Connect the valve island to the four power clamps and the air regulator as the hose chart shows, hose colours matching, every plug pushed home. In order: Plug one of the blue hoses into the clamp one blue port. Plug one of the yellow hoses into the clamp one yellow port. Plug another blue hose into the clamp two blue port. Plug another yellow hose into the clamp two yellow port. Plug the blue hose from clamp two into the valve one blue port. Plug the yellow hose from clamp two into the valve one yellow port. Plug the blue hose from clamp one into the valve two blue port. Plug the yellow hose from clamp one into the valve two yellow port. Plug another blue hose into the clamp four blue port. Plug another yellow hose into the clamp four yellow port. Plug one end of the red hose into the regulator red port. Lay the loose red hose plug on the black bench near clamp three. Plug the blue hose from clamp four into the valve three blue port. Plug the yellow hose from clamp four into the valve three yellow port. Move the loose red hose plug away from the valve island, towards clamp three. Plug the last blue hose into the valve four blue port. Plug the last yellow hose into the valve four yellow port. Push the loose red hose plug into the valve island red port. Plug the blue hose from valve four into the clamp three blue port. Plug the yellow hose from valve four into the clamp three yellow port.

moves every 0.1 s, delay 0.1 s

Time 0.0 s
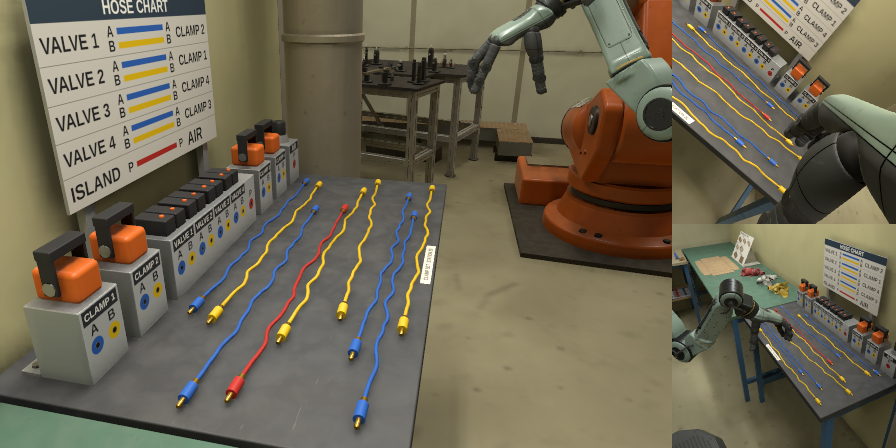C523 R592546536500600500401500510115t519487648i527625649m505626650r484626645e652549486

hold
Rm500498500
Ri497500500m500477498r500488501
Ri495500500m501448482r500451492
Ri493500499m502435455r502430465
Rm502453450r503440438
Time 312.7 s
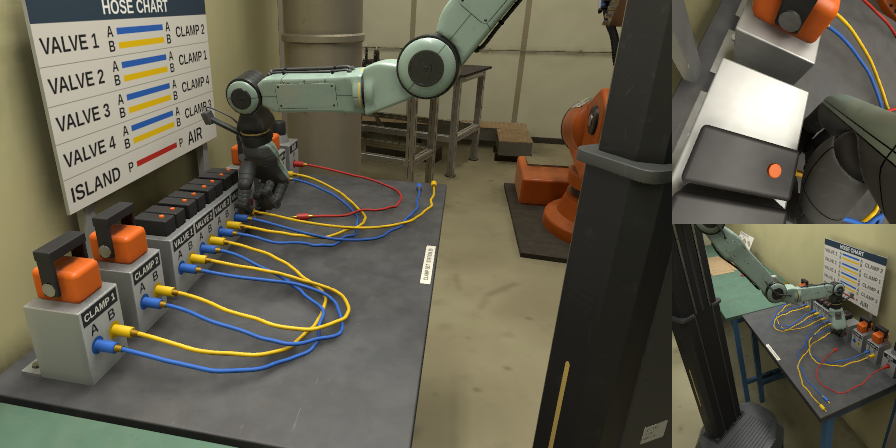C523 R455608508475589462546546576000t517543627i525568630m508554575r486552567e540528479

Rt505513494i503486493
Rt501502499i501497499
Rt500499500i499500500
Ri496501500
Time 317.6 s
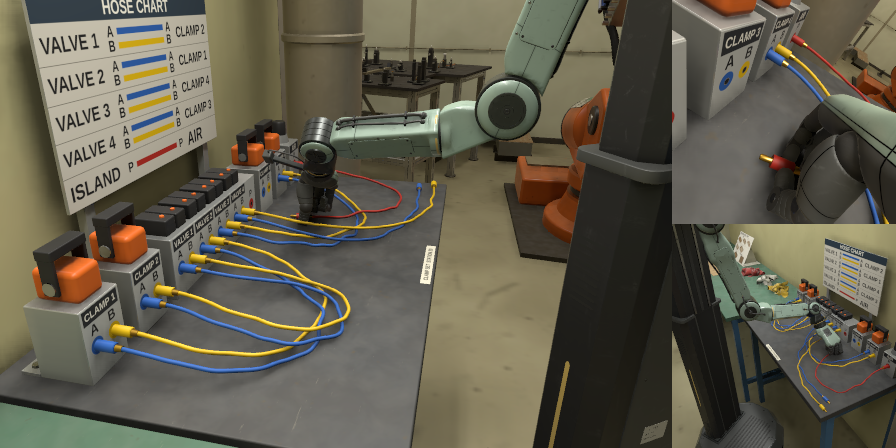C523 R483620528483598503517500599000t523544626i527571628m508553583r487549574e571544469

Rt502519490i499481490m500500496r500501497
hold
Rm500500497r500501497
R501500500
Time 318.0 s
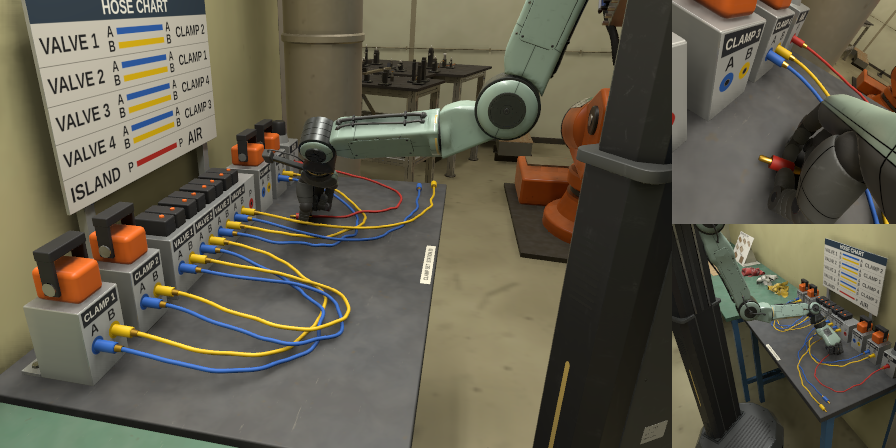C523 R483620528483598503517500599000t523545627i526571628m508553578r487550570e571544469

R500492499m500501498r500501498
R498481498499500501500i502481490r500501498
R495471494496500503500t502515492i501485492m500501498
R492469491492501505500t502512494i501488494r500501498
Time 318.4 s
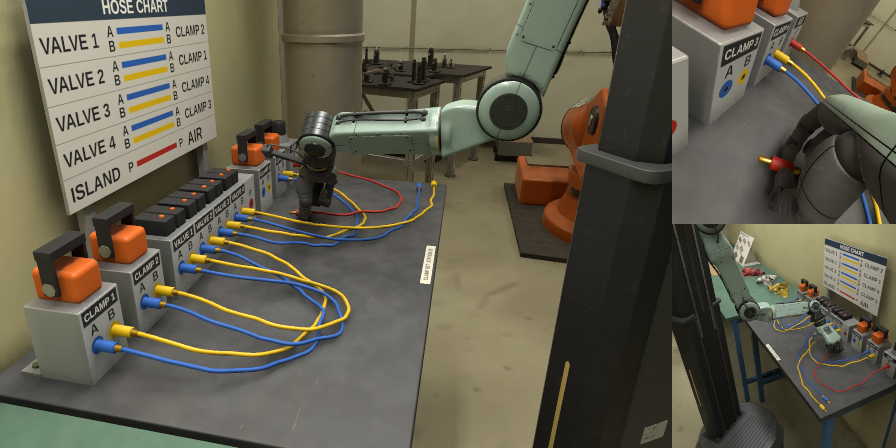C523 R482612527481598500517503599000t523544627i524571629m508554576r487551567e573544469

R490476490489501507500t502513493i502486493r500501499
R488486490487501509500t502516491i503484491
R486495489484500512500t503518490i504482490m500500501r500500501
R486501487483500513500t503520489i504481489
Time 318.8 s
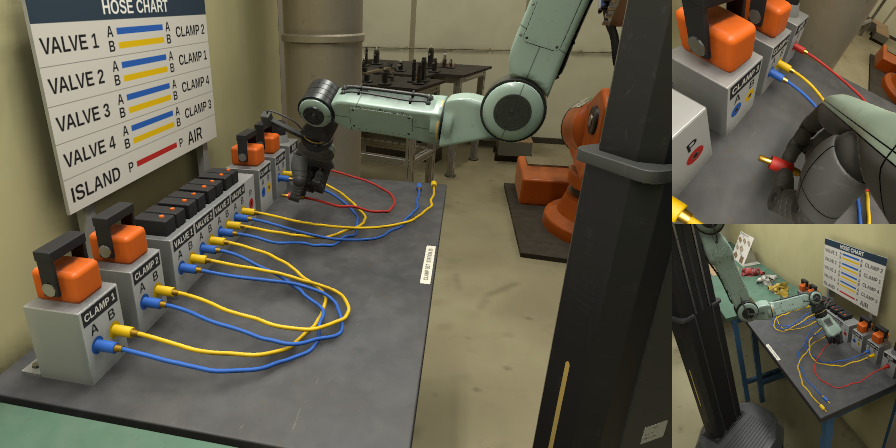C523 R477605522469594485517521596000t523544627i524571629m508554575r486552566e574544470

R488505488486501511500
R491505490490501508500t503521488i504479488
R495503494495500504500
hold
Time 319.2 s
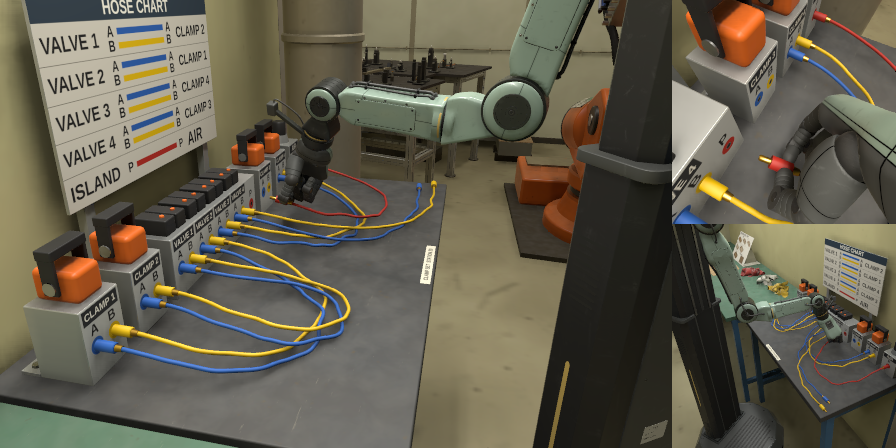C523 R471607516456584468513541590000t523544627i525570629m508554576r487552567e575544470

Rt502517491i502483491m500500499r500500499
Rt501513494i501487494m500501498r500501498
Rt501509496i499491496
R499500500499501499500r499500500
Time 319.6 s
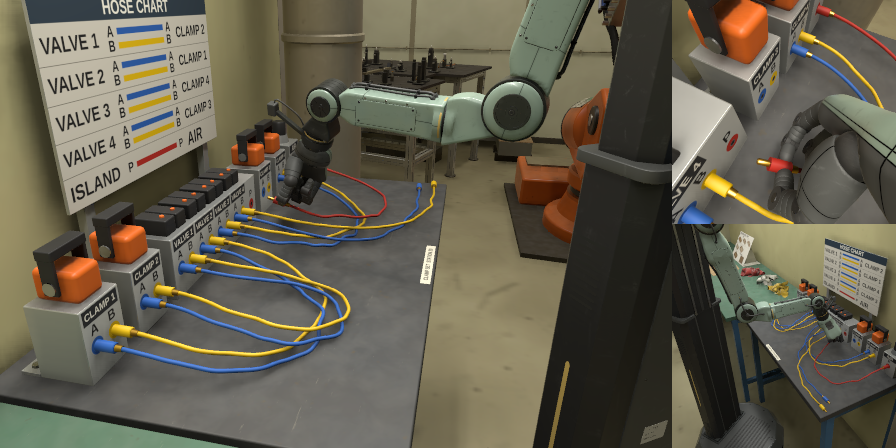C523 R471607516456584468513541590000t522544628i526570630m508555574r486553566e575544470

R496502501497504493500m500499501r500500501
R492502502496507487500
R490502502495507484500t502511494i502490495r500500501
R490502501495507483500t502514492i502487493m500500501
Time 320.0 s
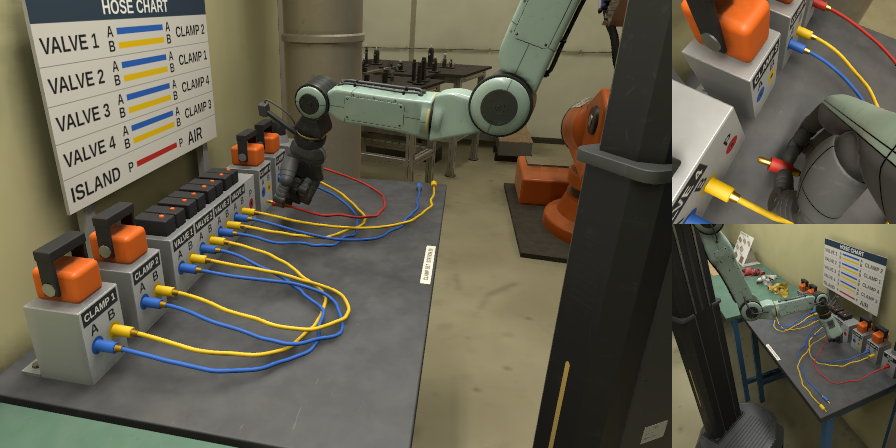C523 R470607516465588467525543587000t522543628i524571630m508554575r486553567e563541475

R490501501495508483500t503516491i503485492
R491500501495507485500t503518490i503483491
R495499501497504491500t503520488i504481489
Rt503522487i502480487
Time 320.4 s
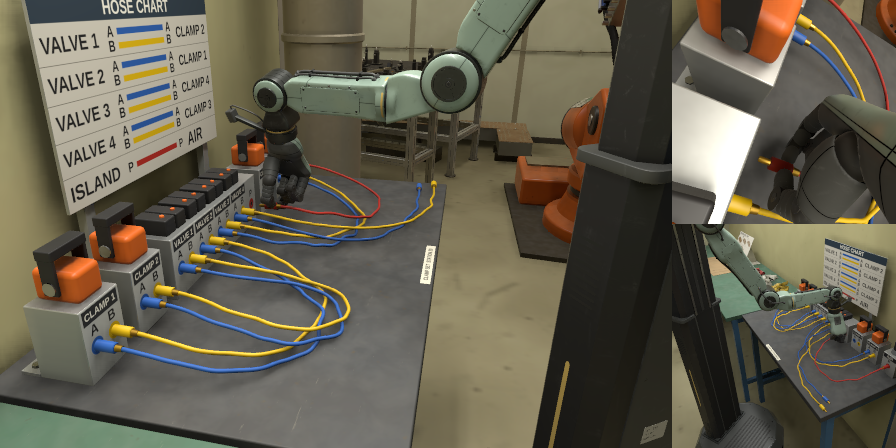C523 R466608517482591463544541580000t522544628i530569630m508554576r486552567e546532480

Rt504520488i499482488
Rt504516491i501485491m500500499r500500499
Rt503512494i501489495m500501498
Rt502510495i501492496
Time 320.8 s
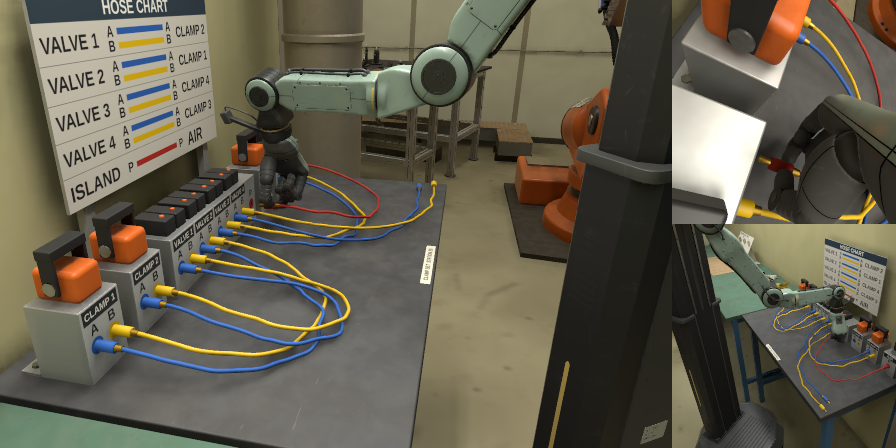C523 R466608517482591463544541580000t523543628i524570630m508554575r486552566e546532480

R499501500501500501500m499500500
R498500501501499503500i502491495m500499501r500500501
R498499501501499504500
R499500501501500503500
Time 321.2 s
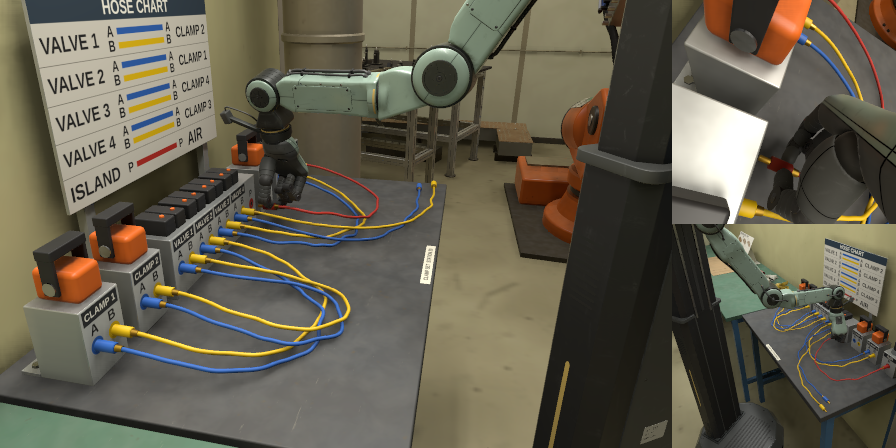C523 R465608517480591464542541581000t523544628i524571630m508554575r486552567e548533480

hold
hold
hold
R500499500
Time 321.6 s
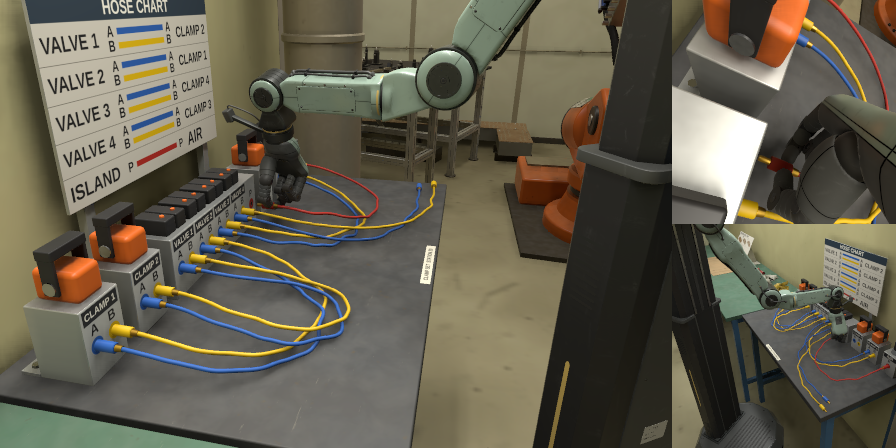C523 R465608517478591464542542581000t523544628i525571630m508554575r486552567e548533480

R500499500501499501500
R500499500501495503500
R501500500501493505500
hold
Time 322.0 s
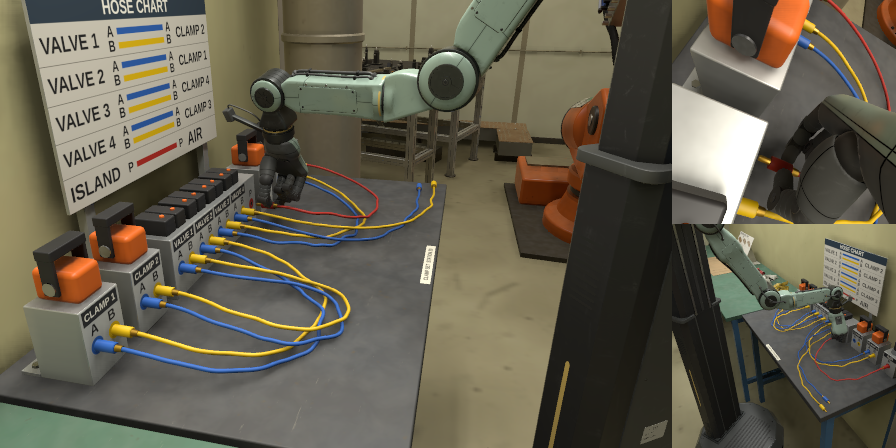C523 R465608517477591464536542583000t523544628i525571630m508554575r486552567e551535479

hold
hold
hold
hold
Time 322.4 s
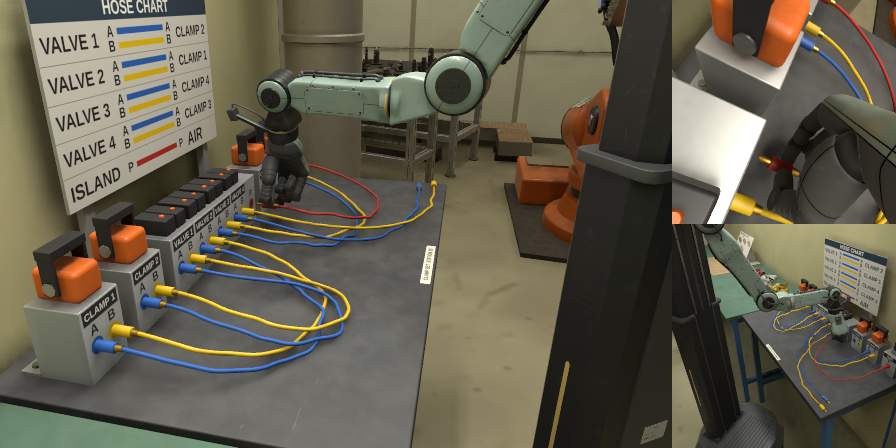C523 R465608517476590464534542584000t523544628i525571630m508554575r486552567e552535478

R498499501500499500500
R496499502
R495500502
R495500501
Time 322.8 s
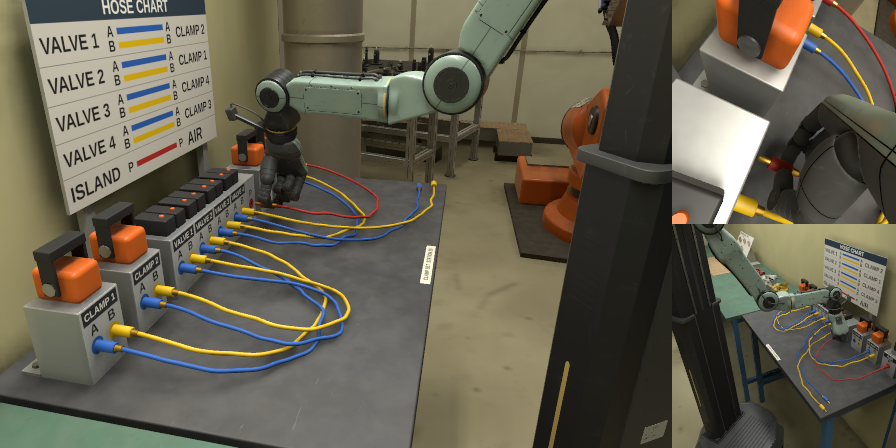C523 R464608518476590464533542584000t523544628i525571630m508554575r486552567e550534479

R495500501
R496500501
R496499501
R496499501
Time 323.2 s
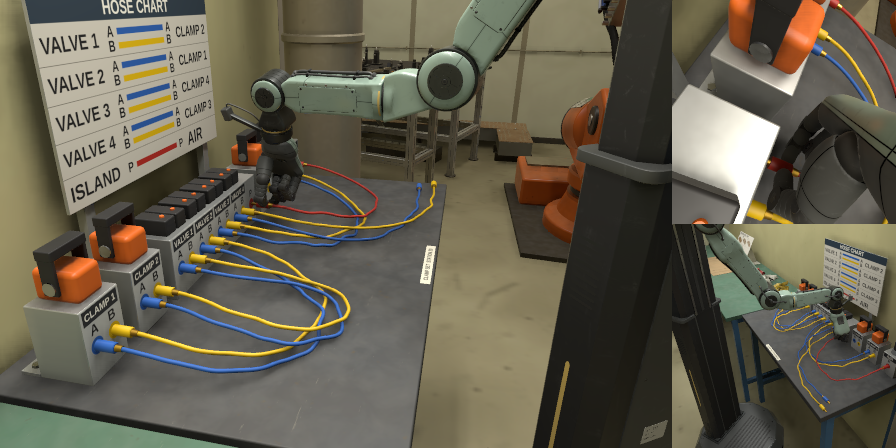C523 R462608518477590464533542584000t523544628i525571630m508554575r486552567e548533480

hold
Rt502511495i502489494m500500501
Rt502513493i502487492r500499500
Rt503515492i503485491
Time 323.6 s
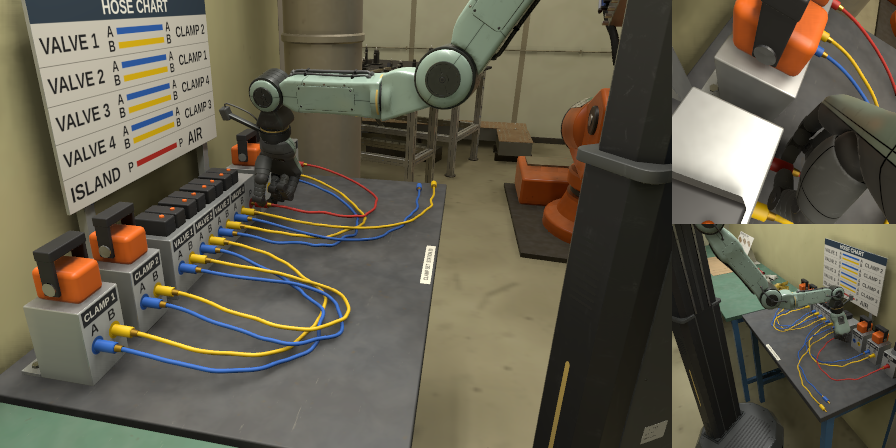C523 R461608518476590464533542584000t523544628i524570630m508554576r486552567e548533480

R498500500t503519489i504482489
R496499500500502499500t504521488i504480488
R493498501499505498500i503479487
R491499502499505498500t504521488
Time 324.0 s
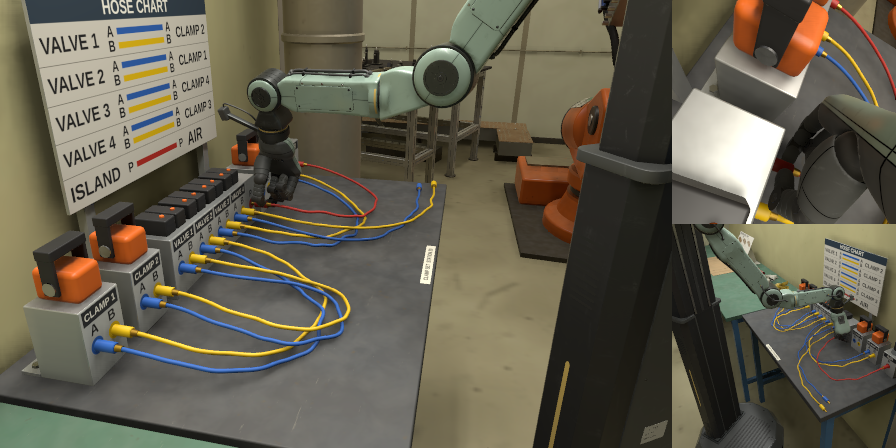C523 R460608518476590464538542582000t522544628i525570630m508554576r486552567e546532481

R489499503499505498500
R489499503498505498500
R487497503499505499500
R485497503500504499500
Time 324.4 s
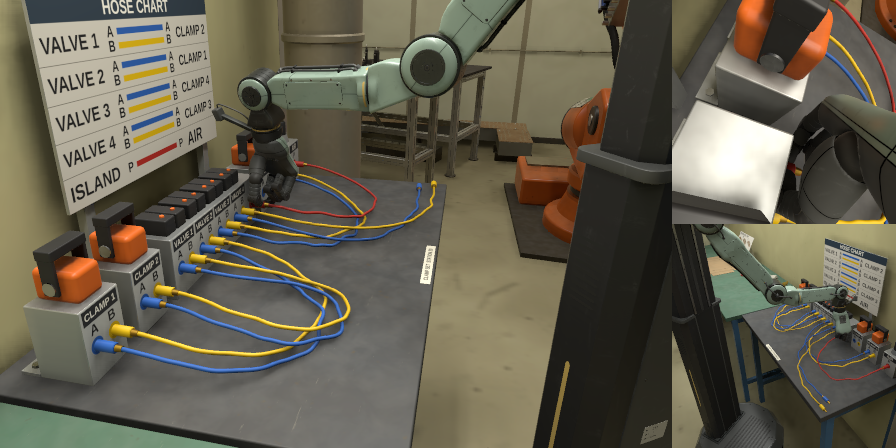C523 R459608519477590464545543578000t519545627i525570630m508554576r486552567e540528482

R484497503
R487498503500500500500
R489497502500500501500
hold
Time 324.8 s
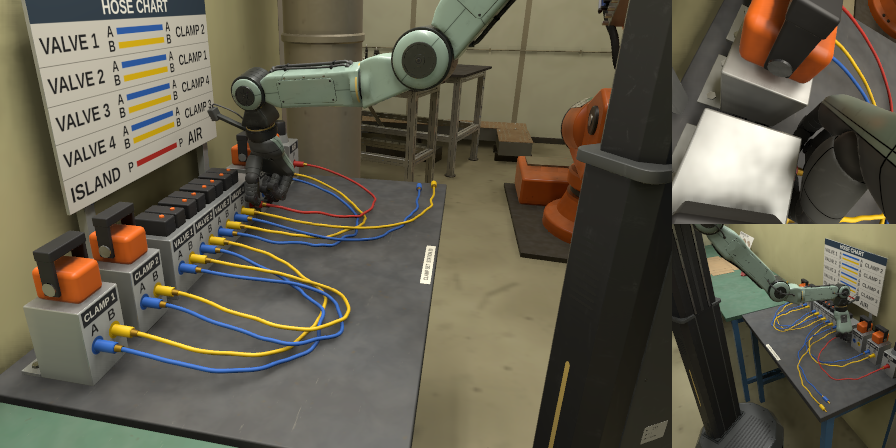C523 R457608519477590464547543577000t517545627i525571630m508554576r486552567e538526483

R489497502
R490497502
R497498501
R504499499
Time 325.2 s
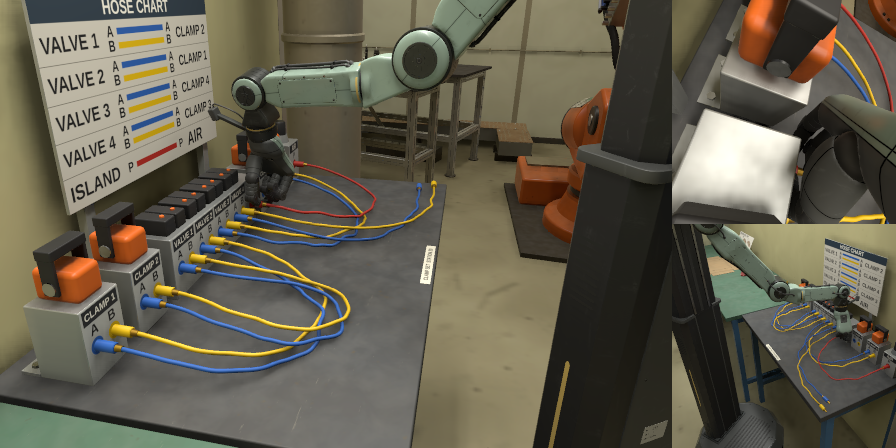C523 R458608519476590465547543577000t518545627i525570630m508554576r486551567e539527483

R504500499
R503500499
hold
Rt505521488i503480488
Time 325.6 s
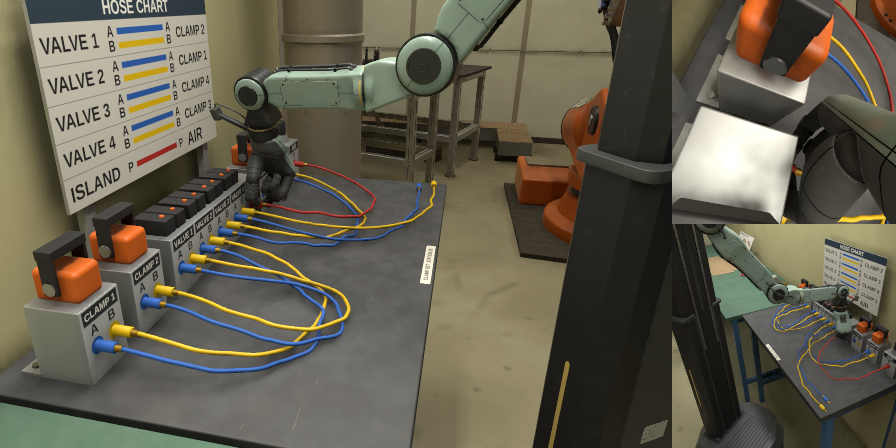C523 R458608519476590464546543578000t520545627i526570630m508554576r486552567e540528482

hold
hold
R501500500
hold
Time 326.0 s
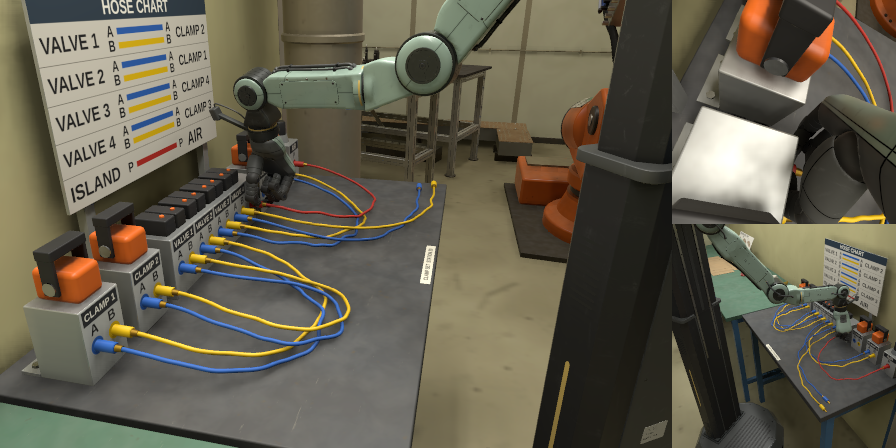C523 R458608519476590464546543578000t519545627i525570630m508554576r486551567e540528483

hold
hold
R500500500
hold
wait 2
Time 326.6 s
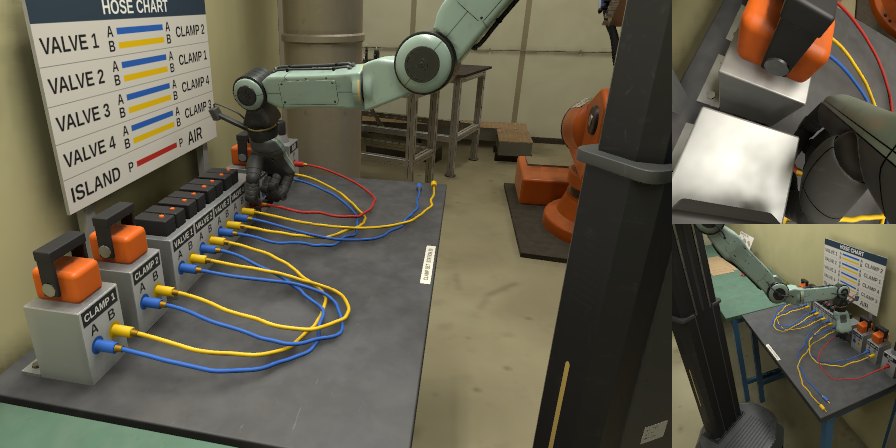C523 R458608519476590464547543578000t518545627i524570630m508554576r486552567e540527483

Rt504515492i502485492
Rt501504498i501495498
Rt500499500i501500500
Ri500501500
Rt501500500
Rt501500500i500501500
Rt501497500i500503500
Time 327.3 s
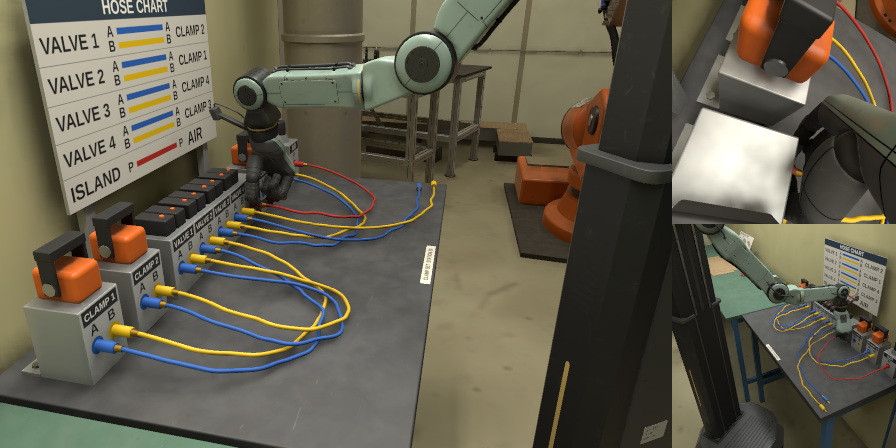C523 R458608519476590464547543577002t518543628i524573631m508554576r486551567e540527483

Rt502492501i499507500m500499504r500498504
Rt503490501i499507499m500498508r501497507
Rt503494501i499503500m500498509r501497508
Rt502498500m500500508r500499507
Rt502500500m500500506r500500506
